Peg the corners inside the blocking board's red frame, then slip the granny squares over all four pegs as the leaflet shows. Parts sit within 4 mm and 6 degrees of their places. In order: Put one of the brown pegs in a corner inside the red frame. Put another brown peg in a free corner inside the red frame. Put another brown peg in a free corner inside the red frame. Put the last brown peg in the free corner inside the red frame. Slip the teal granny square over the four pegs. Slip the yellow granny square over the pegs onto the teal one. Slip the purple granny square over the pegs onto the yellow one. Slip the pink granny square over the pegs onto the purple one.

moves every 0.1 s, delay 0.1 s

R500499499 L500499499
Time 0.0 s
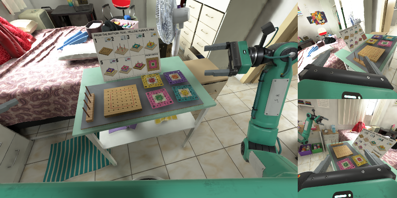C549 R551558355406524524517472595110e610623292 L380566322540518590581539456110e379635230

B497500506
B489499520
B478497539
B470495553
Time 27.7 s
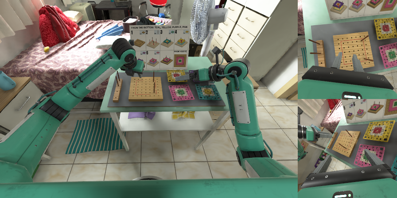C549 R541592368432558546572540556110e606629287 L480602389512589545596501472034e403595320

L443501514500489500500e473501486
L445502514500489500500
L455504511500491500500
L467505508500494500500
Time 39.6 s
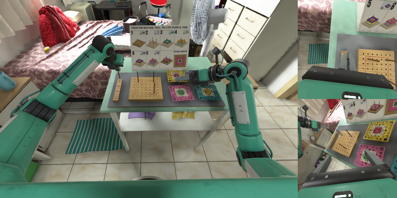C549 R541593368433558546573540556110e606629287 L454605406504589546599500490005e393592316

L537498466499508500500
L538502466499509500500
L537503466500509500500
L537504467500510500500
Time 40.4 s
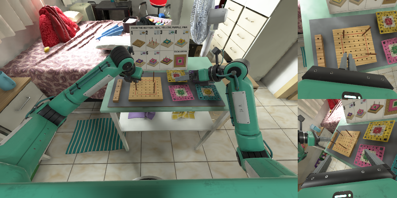C549 R541593368432558546573540556110e606629287 L482608382513589544595501469005e400599317

L501504497
L500501499
hold
hold
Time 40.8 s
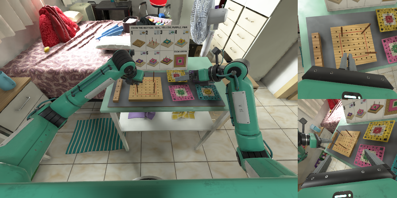C549 R541593368432558546573540556110e606629287 L483610381514589544595501469005e400600316

hold
L499500500
L498502500501500500500
L498505500
L499506499
L500508499
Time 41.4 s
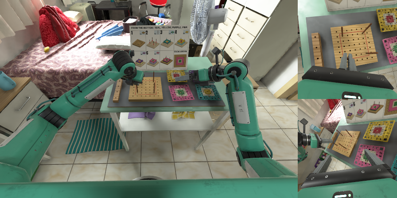C549 R541593368432558546573540556110e606629287 L483611381513588545595501469005e400601316

L500509499
L500509499
L499508499
L499505499
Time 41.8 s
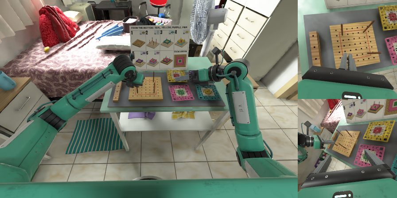C549 R541593368432558546573540556110e606629287 L483615381513588545595501469005e400602314

L500502499
hold
hold
Re510495500
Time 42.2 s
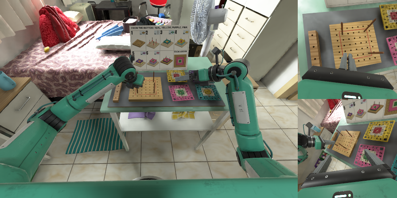C549 R541593368432558546573540556110e606629287 L483616381513588545595501469005e399603314

Re529484498
Re542473496
Re544468496
R501498499501500500500e542465496
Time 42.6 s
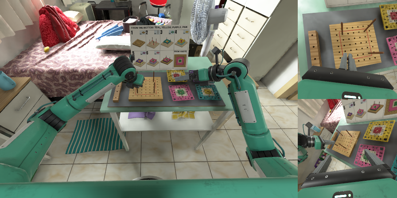C549 R540593368433558546573540556110e616623286 L483616381513588545595501469005e399603314

Re538463497
R500498500e534461498
Re530461499
Re527461499
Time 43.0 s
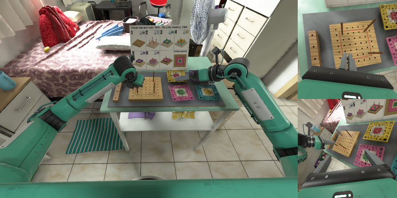C549 R540593368433558546573540556110e632608285 L483616381513588545595501469005e399603314

Re523462500
Re520463500
Re517465500
R500498499e514466501
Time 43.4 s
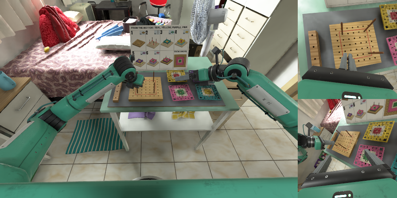C549 R540593368433558546573540556110e642592284 L483616381513588545595501469005e399603314

Re510469502
Re507478501
hold
hold
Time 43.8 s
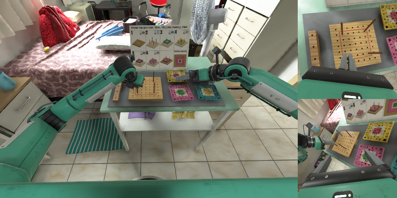C549 R541592368433558546573540556110e647580284 L483616381513588545595501469005e399603314

hold
R504501496500500505496 L499500499500500499529
R510502492499501510490 L499498499
R516503490499503514500 L500488499e503499502
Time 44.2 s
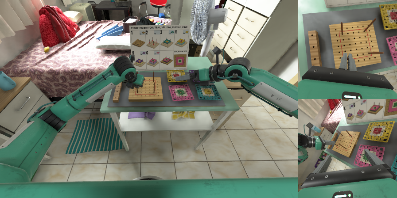C549 R541593368431556546571542556106e648579283 L483616381514588545595501469006e399603314

R519502492499505516494 L500475499500500500509
R520502495499508517500 L496461500
R521502498499510516495 L490453500500501500519
R520503500499512515500 L475457500500502500500
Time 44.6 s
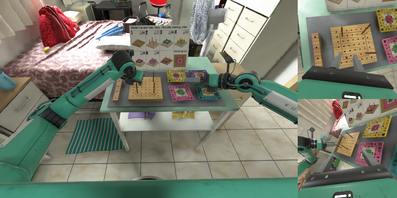C549 R549594365424541550564558550094e654578270 L482607381514588545595501469037e400600316

R519504501499512515494 L460468500499503500520
R517505501499512514500 L451475500498504501500e462479490
R516506500498513514495 L450478500498504501520e457471488
R515505498498512515500 L450478500499504501500e459472485
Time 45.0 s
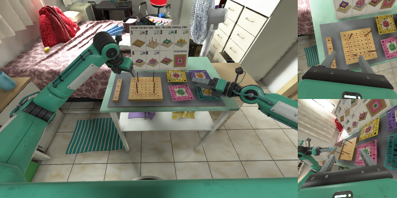C549 R557596366426525563557573538083e657575260 L468593381515589543594501465076e390591316

R515505497497512515494 L451479500499503500511
R515505496496512514500 L459481500499503500500
R514502495496512514493 L468486500499502500500
R514502494496512514500 L480492500499501500500
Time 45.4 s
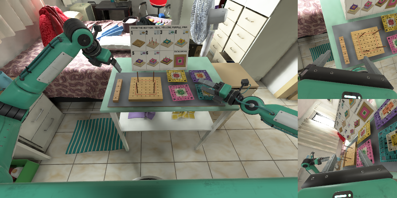C549 R564598365434514574546585525072e659572255 L449584382517590541592501460108e375582309

R515502494495512513493 L490496500
R517500496494513512500
R517499498492514511494 L499499499
R517500499492514509500
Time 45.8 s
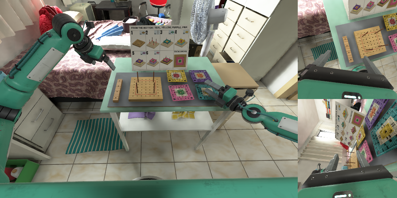C549 R570599364446508584532594511058e660568252 L444582382517590539591500459108e373580308

R516502500491515507494
R515505501491515507500
R514507502491515506496
R513511502490515505500 L499499499500501500500
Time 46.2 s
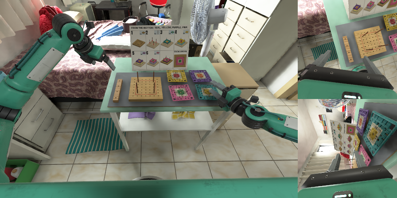C549 R577600364464514592521598493046e661565251 L444582382517590540591500459108e373580308

R512513502489516505495
R510516500489516504500
R509518498489515504496 L500499499
R508519497489515503500
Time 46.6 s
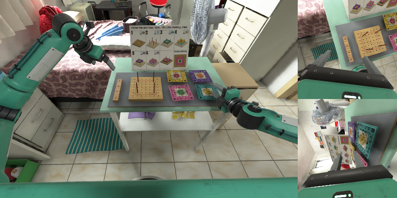C549 R582606365483527595510596474037e660569254 L444582382518590539591500459108e372580307

R506520495488514502500
R504518493489512501500
R503514494492509501500
R501508496495505500500
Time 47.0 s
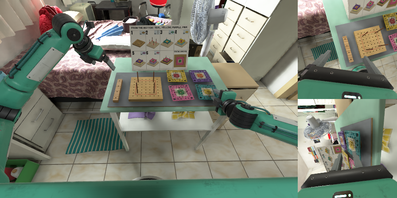C549 R585614363500542591501591458033e658574258 L444582382518590539591500459108e373580307

R500503497497503500503
R500500498499501500500
R500499499500500500494
hold
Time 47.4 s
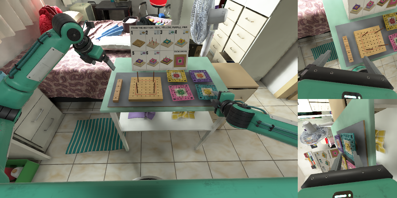C549 R586617362505547588498588453036e657576260 L444582382518590539591500459108e373580307

hold
hold
hold
R499516500
R498531503499499501500
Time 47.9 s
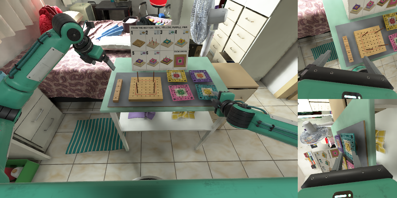C549 R586617363505546588498589454030e657576260 L444582382518590539591500459108e373580307

R498528511
R500512518e494511512
R501503515e495506511
R500500507e498502506
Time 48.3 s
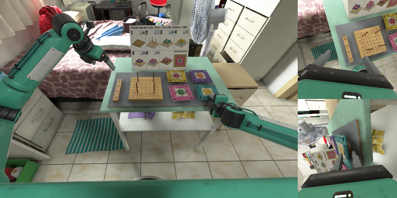C549 R586627368504547588498588453030e655581263 L444582382518590539591500459108e372580307

R500498501
hold
R500499499
R499499499500500500470
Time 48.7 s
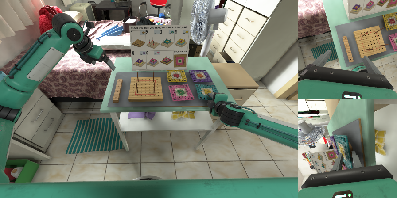C549 R586627369504547588498588453030e655581264 L444582382518590539591500459108e373580307

hold
hold
hold
R500504499
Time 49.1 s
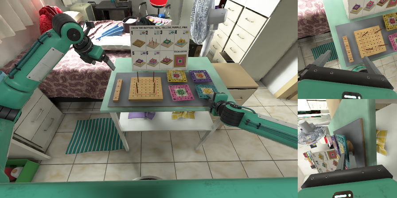C549 R586626369504546589498589454012e655582264 L444582382518590539591500459108e373580308

hold
hold
R500499499503500500500
R500493499508500499500
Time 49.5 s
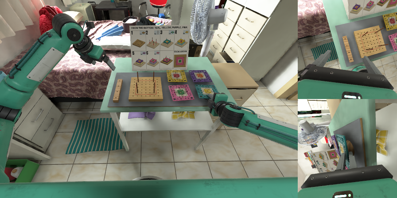C549 R586626369504545589498589455012e655582264 L444582382518590539591500459108e373580308

R498488499512500499500
R495483498515500499500
R484475495516500499500
R473464493517500499500
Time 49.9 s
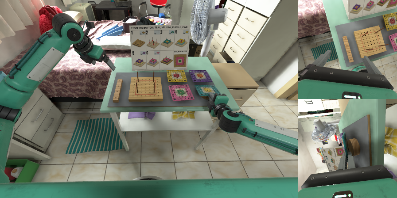C549 R584620369504525597499597475005e654584262 L444582382518590539591500459108e373580307

R462461494516500500500
R456465496514500500500
R451475499510499499500e473535529
R447486503506498499500e468536533
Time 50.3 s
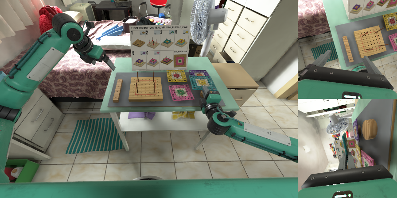C549 R569605367504505600499600495005e649594267 L444582382518590539591500459108e373580308

R444493505503498500500e462536535
R444496505501498500500e458534535
R444497505500497500500e456530534
R444497505500497500500e454527532
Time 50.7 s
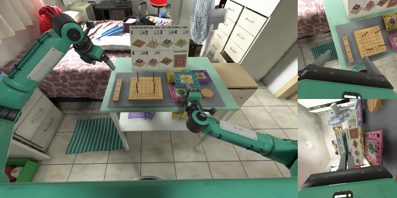C549 R546603369502501600500600499005e634609281 L444582382518590539591500459108e373580307

R444497506e453523531
R444497506501498500500
R445498507501498500500
R446501509500498500500
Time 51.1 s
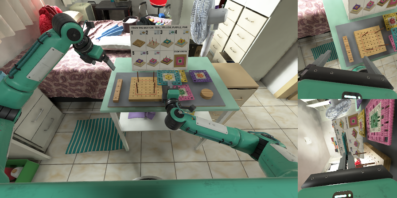C549 R523602372499500600500600500005e614619293 L444582382518590539591500459108e373580307

R447502511e449510523
R449503511e451506521
R457503510e458503516
R468502507e468502511
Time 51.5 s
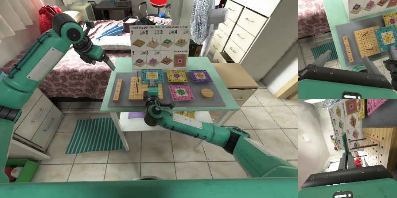C549 R501603377498500600500600500005e593624302 L444582382518590539591500459108e373580307

R481501504
R491501501
hold
R500499499
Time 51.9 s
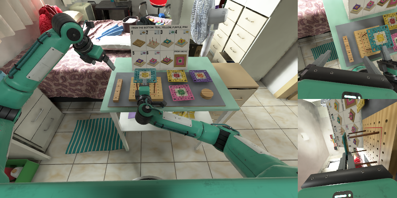C549 R494604379498500600500600500005e583625305 L444582382518590539591500459108e373580307

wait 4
R502499500
hold
R502499499
hold
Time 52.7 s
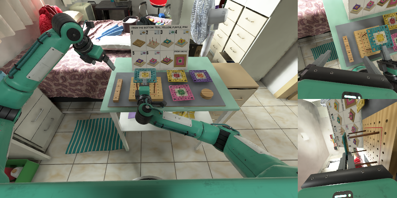C549 R494604379498501600500600499005e583625305 L444582382518590539591500459108e373580307

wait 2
R503503501
R504508502501499501500
R504511501
R502512499
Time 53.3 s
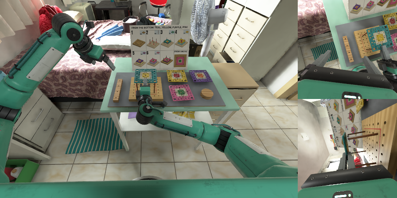C549 R495605380497500600500600500005e585625305 L444582382518590539591500459108e373580307

R501516499496500500500
R501520500491500500500
R501522501489500500500
R501523500490500500500e499501499
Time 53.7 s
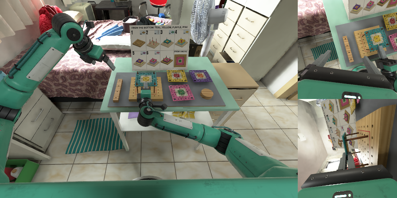C549 R495613380497506600499600494005e585627303 L444582382518590539591500459108e373580307

R500520499494500500500
R500515499
R500509499499500500500
R501503499
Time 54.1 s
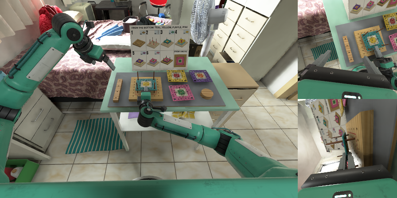C549 R495621380497515599500599485005e585628301 L444582382518590539591500459108e373580307

hold
hold
R501499500
hold
hold
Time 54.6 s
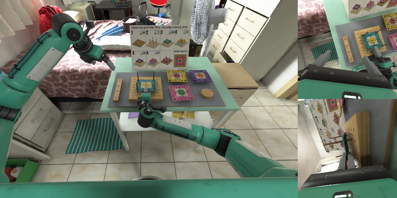C549 R495622380497516599500599484005e585628301 L444582382518590539591500459108e373580307

hold
R500499499
R499499499500500500515
R499499499500500500513
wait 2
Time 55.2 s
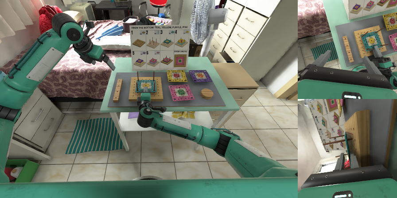C549 R494622380497516599500599484018e584628301 L444582382518590539591500459108e373580307

R501499499499500500500
R501499500494500500500
R501499501487500500505
R501499501483500500500
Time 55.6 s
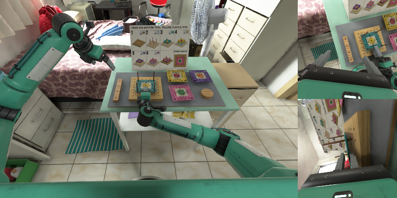C549 R494622381497521598500598479018e584628302 L444582382518590539591500459108e373580307

R501500500481500500500
R501501499481500499500
R500500498482500499500
R500500496486500500500
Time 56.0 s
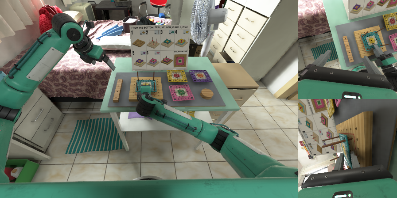C549 R495623381497546589501589454023e581626305 L444582382518590539591500459108e373580307

R501500493490500500500
R502500488494500500500
R501499483496500500500e500500500
R501498479
